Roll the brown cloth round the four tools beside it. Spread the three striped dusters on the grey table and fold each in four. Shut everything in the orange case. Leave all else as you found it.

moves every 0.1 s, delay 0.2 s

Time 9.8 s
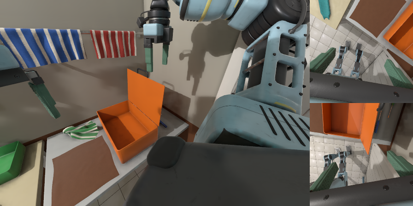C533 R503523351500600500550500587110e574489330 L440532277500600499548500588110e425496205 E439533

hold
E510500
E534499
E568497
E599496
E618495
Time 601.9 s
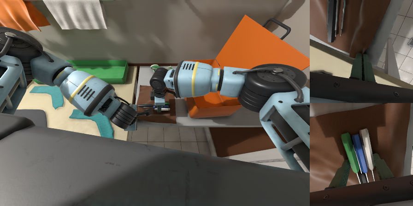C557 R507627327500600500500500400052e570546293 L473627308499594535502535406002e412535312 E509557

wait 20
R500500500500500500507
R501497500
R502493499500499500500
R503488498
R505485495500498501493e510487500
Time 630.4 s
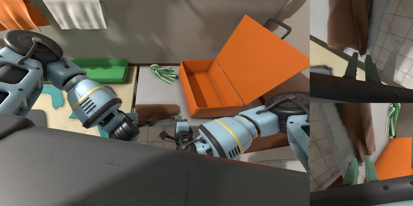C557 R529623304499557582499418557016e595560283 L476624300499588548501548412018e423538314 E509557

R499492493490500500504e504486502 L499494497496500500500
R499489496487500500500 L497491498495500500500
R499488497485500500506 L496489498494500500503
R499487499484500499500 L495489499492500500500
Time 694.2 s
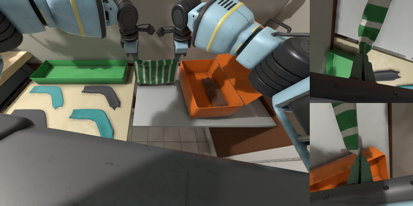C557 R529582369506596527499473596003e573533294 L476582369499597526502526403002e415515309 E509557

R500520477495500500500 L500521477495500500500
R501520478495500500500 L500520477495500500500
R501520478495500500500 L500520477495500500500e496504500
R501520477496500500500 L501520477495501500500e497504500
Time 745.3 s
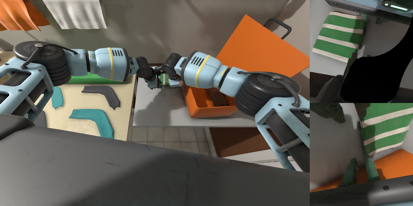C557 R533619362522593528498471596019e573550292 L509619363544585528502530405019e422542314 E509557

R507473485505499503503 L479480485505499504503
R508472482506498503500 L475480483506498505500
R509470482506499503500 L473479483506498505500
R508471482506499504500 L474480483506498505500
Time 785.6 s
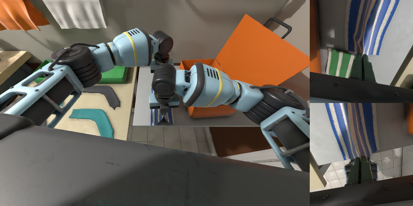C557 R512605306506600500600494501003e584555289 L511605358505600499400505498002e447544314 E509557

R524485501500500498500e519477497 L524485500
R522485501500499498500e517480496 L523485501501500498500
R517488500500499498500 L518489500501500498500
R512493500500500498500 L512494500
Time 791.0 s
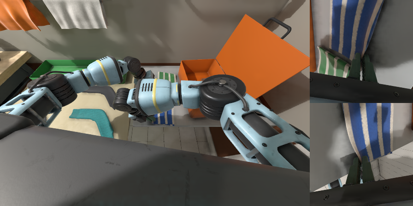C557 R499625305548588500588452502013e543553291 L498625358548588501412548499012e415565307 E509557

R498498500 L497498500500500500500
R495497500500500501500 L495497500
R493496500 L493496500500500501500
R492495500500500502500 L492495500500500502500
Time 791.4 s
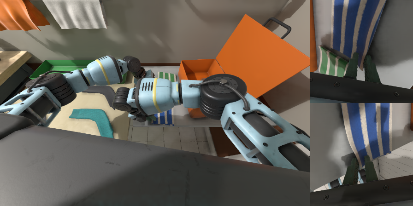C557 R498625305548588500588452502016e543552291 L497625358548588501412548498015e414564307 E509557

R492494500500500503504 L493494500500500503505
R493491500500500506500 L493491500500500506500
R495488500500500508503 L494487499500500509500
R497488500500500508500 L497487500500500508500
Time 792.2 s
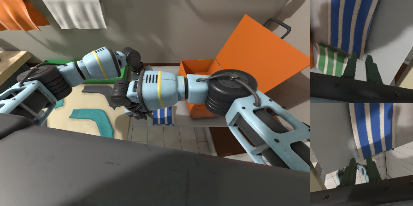C557 R493618305535594500594465502023e548549293 L492617358535594502406535498020e414558309 E509557

hold
hold
hold
R502500502499498501500 L500500499499498501500
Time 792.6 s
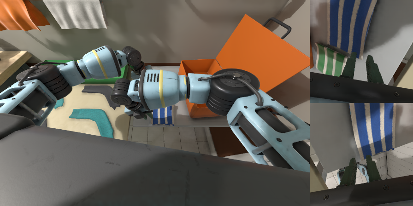C557 R493617305535594500594465502023e548549293 L492617358534594502406535498023e414558309 E509557

R505500504499495502503 L499499498498495501503
R509499507498491504500e515494503 L498498497497492502500
R512498510497488505505 L496498496496489503500e499494502
R514498512497485506500 L496498495495486504500
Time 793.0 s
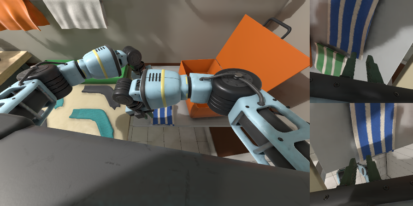C557 R495617307533595501594467507023e552548293 L492617357533594501406533492026e414557309 E509557

R515498512497484507507 L495498495495485504505
R516498512496484507500 L495498496495485503500
R516498512496485507500 L495498495495485503503
R516498512496485507500 L495498495494485504500
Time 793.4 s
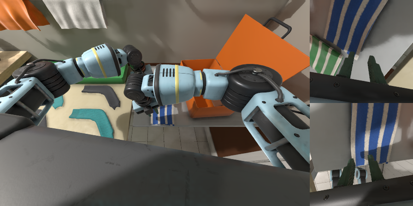C557 R501616311523597503593477530030e563547294 L490616355528596501408527471031e413555310 E509557

R515498511496484506504 L496498495494485504503
R515498511496484506500 L496498494495485504500
R516498511497484507500 L496498494495485504500
R515498511497484506500 L497498494495485503500
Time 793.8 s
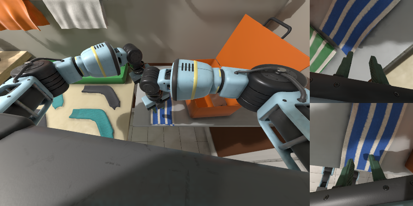C557 R508615316513599501585489552034e573547293 L488615353523597499416519449037e413554310 E509557

R514499511497484505503e516498497 L499499493495485503503e500496501
R512501510497484504500e511498497 L500500491495484502500e499497500
R510503509498484502500 L504502489495484500500e498501499
R508505509499483500500 L507504487496483498500
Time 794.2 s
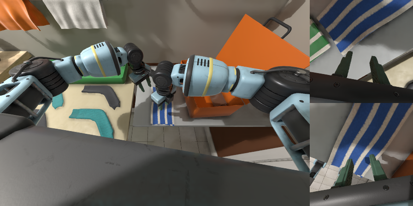C557 R514614321504600499570498571037e581546291 L487614350518598497430511430040e413553310 E509557

R507506508499483500500 L508506486497483498500
R506505508499482500500 L509504486497483498500
R506506508500483499503 L510505485496483498503
R506507508500483499500 L510505485496483497500
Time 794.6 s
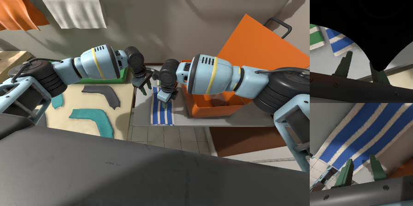C557 R517616325503600498550500586037e582547291 L490616345521598497450508414040e412555309 E509557

R506506508500483499500 L509505486497483497500
R506506508500483499500 L508506486497483498500
R506506508500483499500e499498500 L509505486496483498500
R506506507499484500500 L508505486496484498500
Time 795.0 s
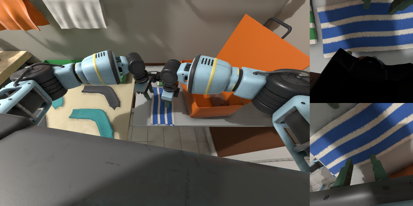C557 R520619328505600499526500597040e582548291 L494618338526597498474505404043e411559308 E509557

R505505507499485500500 L508504488497486498500
R504504505500489500500 L506504491498489498500
R503502504500493499500 L504502494499493499500
R502501502500496499500 L501501497
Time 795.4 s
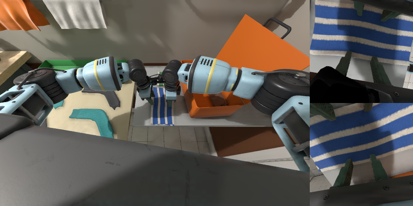C557 R522622332506600499503501600040e581549291 L498620333529596499497500400043e410561307 E509557

L501500499500499500500
hold
L500500500
R500501500 Le500496501
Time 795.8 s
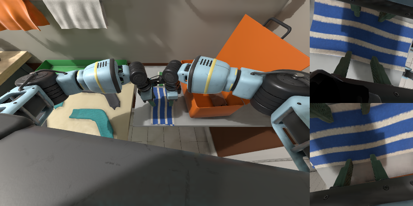C557 R523622332506600500498500600040e581549291 L499621332529596500502500400043e410562307 E509557

R500502500 L500501500
R501503499 L501503501
R501505499 L502506501
R502506499500501501503 L502507502
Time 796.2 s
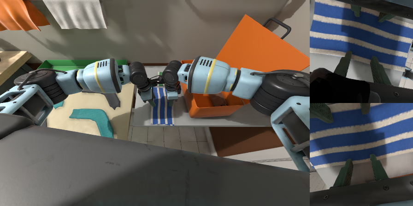C557 R523623332506600500498500600040e581549291 L499621332530596500502500400043e411561307 E509557

R502507499 L502508502
R502507499501500500500 L502508501
R501505500 L502506501
R500504500 L501504501
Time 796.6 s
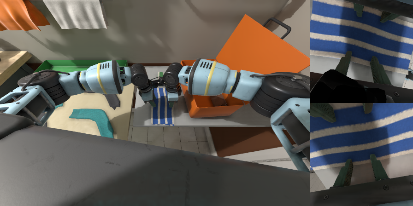C557 R524626332505600500499500600040e582551291 L500624332529596500501500400043e412563307 E509557

R500502500
hold
hold
hold
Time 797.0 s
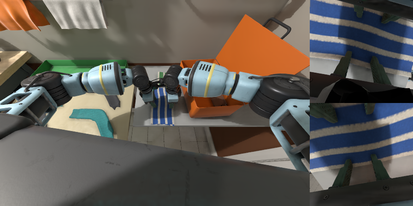C557 R524627332506600501498500600043e582551291 L500626333529596500501500400043e412564307 E509557

hold
R500501500 L501501500
R500503500 L501502500
R500504500 L501504500
R500504500 L501504500
R501505499500500500497 L501504500
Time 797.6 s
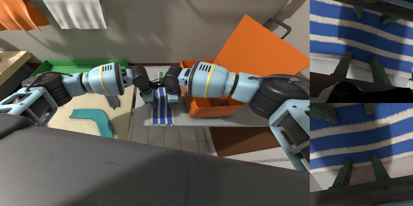C557 R524628332506600501498500600043e582552291 L500627333530596500502500400043e413564307 E509557

R501505499500500500509 L501504500
R501505500500500500497 L501504500500500500495
L501505501
R501504500
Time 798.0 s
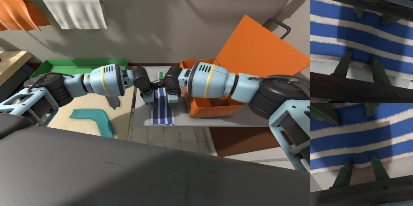C557 R524628332505600501498499600038e582552291 L501628333530595501501500400042e413565307 E509557

hold
R501504500500501500494 L499504500500500500494
hold
hold
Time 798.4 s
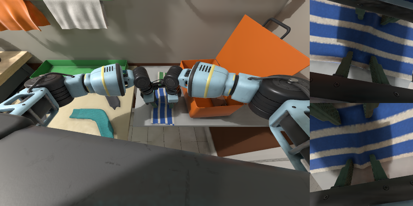C557 R524628332505600501499499600032e582552291 L501628333530595500501500400033e413565307 E509557

hold
R501504501500500499495 L499504501499500501496
hold
hold
L500505500
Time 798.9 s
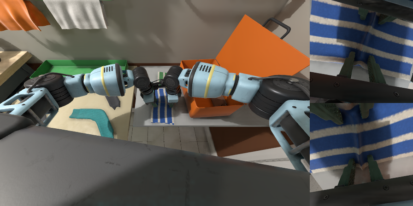C557 R524628332506600501499499600027e582552291 L501628333530595500501499400029e414565307 E509557

R501504500500500500495 L500504500500500500494
hold
hold
L499505501
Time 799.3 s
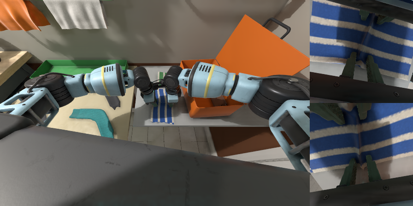C557 R524628332505600501499499600023e582552291 L501628333530595500501500400024e414565307 E509557

R501504500500500499495 L499505501500500500495
hold
L499504500
hold
R501505500499500500494 L499504500500500501494
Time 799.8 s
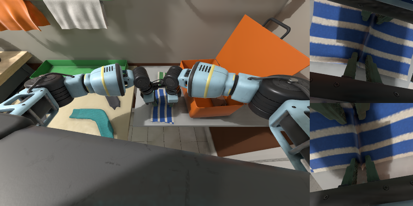C557 R524628332506600501499499600019e582552291 L501628333530595500501500400019e413565307 E509557

hold
R500504500 L499505501
hold
R501504500500500500496 L499504501500499501495
hold
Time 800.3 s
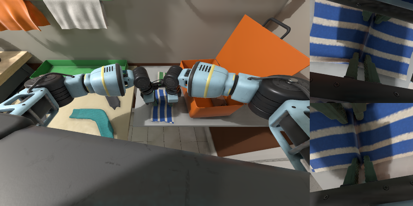C557 R524628332506600500499500600013e582552291 L501628333530595500501500400014e414565307 E509557

L499505500500500500500
R501505500
R501505500500500499497 L499504500499500500496
hold
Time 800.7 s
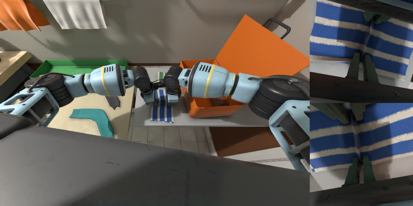C557 R524628332505600500499500600010e582552291 L501628333530595501502500400011e413565307 E509557

R501504500500499500503 L499505501500500501500
hold
R501504501500500500495
hold
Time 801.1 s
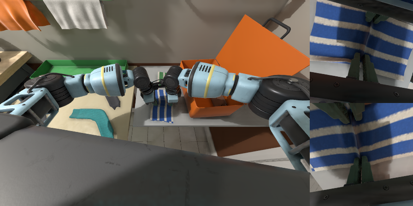C557 R524628332505600501498499600005e582552291 L501628333530595501502500400009e414565307 E509557

R501505500
L499504501
hold
R501504501499500499500
L499505501
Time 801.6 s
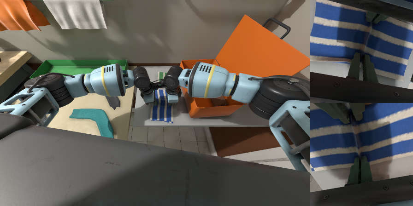C557 R524628332505600501499499600003e582552291 L501628333530595501502500400009e414565307 E509557

hold
R501505500
hold
hold
R501504500
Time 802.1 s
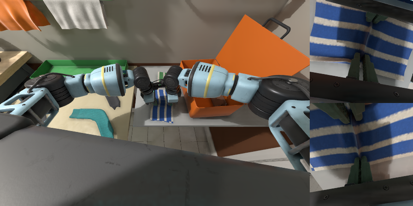C557 R524628332505600500498500600003e582552291 L501628333530595501502500400009e414565307 E509557

hold
L499504500
hold
R501505500
L499505501
R501504500
hold
hold
R501505500 L499504500
hold
hold
L499505501
R501504500
hold
hold
R501505500
L499504500
hold
hold
R501504500 L499505501
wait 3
R501505500
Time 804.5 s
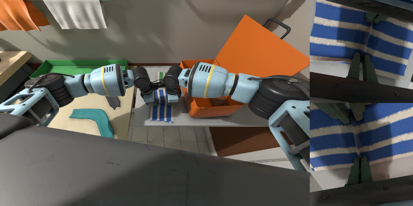C557 R524628332505600500498500600003e582552291 L501628333530595501502500400009e414565307 E509557

L499504500
hold
L499505501
R501504500
hold
hold
R501505500
hold
L499504500
hold
R501504500 L499505501
hold
hold
hold
R501505500
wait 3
R501504500 L499503500
R501502500 L499502500
R501500500 L499500501
R501497500 L498498500
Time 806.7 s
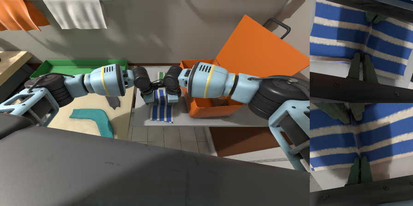C557 R524628332505600500498500600003e582552291 L501628333530595501502500400006e413565307 E509557

R500495501 L499495500
R500493501 L499493500
R500491500 L499492500
R500489500501500500500 L499489500500500500495
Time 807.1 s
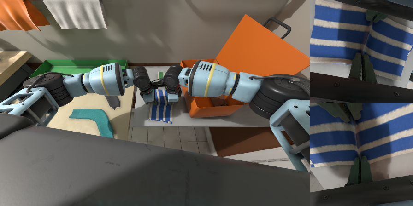C557 R524626332506600500498500600003e582551291 L501626333530596500502500400005e413564307 E509557

R499485500 L499485500501500500500
R498481500502500500500 L498481500502500500500
R498479501502500500500 L498480500502500500500
R498479501502500500500 L498479500502500501500
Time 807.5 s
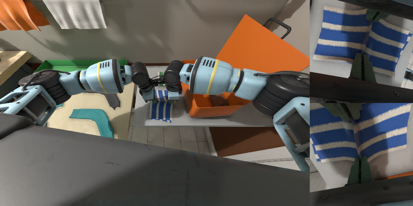C557 R523619332506600502498498600003e583548291 L500619333530595502502502400003e411561307 E509557

R498479501503500500500 L497479500503500501500
R497478501504500501500 L497477501504500500500
R496475501505499501500e505484500 L495476501505500501500
R495474502506499501500e504482500 L495474501506500501500
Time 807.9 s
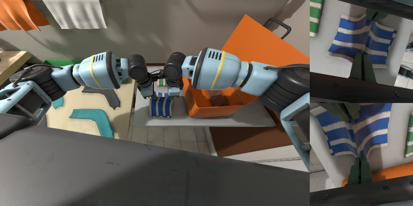C557 R522610332505600507499493600003e585543291 L499610333529595507502506400003e410557308 E509557

R495474502507500502500 L494474501507500501500
R495475502507500502500 L494475501507500501500e494483501
R496479502505500501500 L495480500505499501500
R497485501503500500500 L497486501503499501500
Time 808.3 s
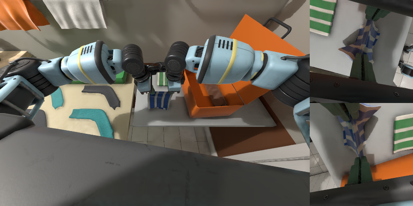C557 R520598333502599516498484599003e587536290 L497598333528595516502516401003e407550308 E509557

R499493500502500500500 L498493501502500501500
hold
hold
R500500501
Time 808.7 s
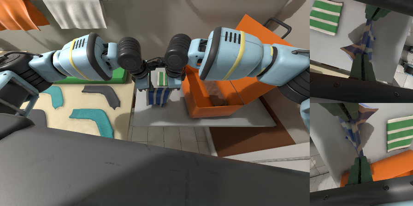C557 R519594333502598520498480598003e587534290 L496594333527594519502520402003e406548308 E509557

hold
hold
hold
L500500500
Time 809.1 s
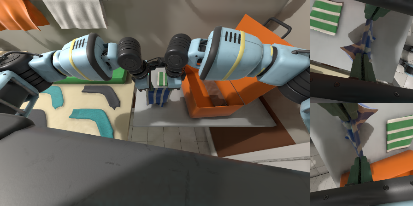C557 R519594333502598520498480598003e587534290 L496594333527594519502520402003e406548308 E509557

hold
hold
hold
hold
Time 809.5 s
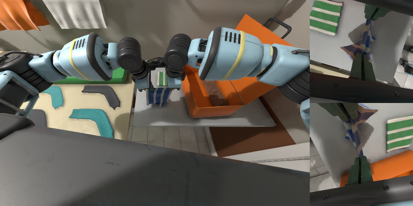C557 R519594333502598520498480598003e587534290 L496594333527594519502519402003e406548308 E509557

hold
hold
R500499500499500502500 L499497500499500502500
R499498500498500504500 L499494500498499504500
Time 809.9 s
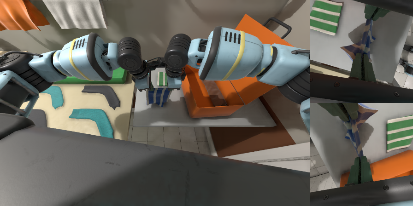C557 R519594333502598520498480598003e587534290 L496594333527594519502519402003e406548308 E509557

R498496501497499506500 L499490500497499506500
R497495501496499508500 L498488500496499508500
R497494501496499509500 L497487500496499508500
R497494501496499509500 L497487499496499508500
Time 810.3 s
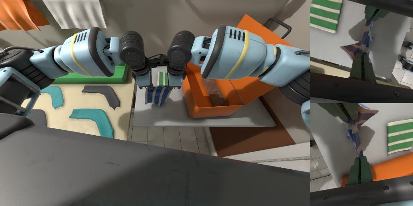C557 R518592333493599515499484599003e590535289 L495590334519597515502515401003e410544310 E509557

R496495501496499509500 L497488500496498509500
R496497500496499509500 L498489500496499509500
R495499500496499509500 L498492500497499510500
R495501500497499509500 L497494500497499510500
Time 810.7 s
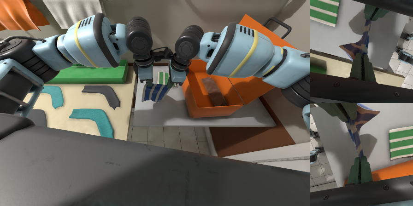C557 R517590334480598509499490600003e593538288 L494585334506599510502510400003e416540313 E509557

R495502500497499509500 L497494501497499510500
R495502500497500510500 L498494501497500509500
R495501500497500510500 L498494500497500509500e515484502
R495501500498499509500 L498494500497500509500e514478501
